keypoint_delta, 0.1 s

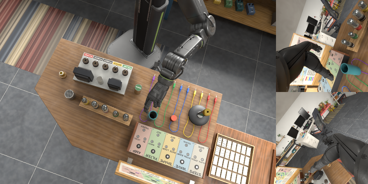R -477 530 591, 52 25 -82, -83 35 -43, 81, tips 13 -10 103, 18 89 104, 3 90 105, -11 90 102, -24 88 86. L 122 780 164, 11 91 -41, 71 21 67, 81, tips 13 11 103, 20 -89 104, 5 -89 105, -8 -33 55, -18 -33 50. Base. Camera 1821, 6 96 27, 100 -7 0

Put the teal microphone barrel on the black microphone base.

R500500500500500501500500500 L498507501513493494508500497t500500500m500500500r500500500l500500500 B500500500
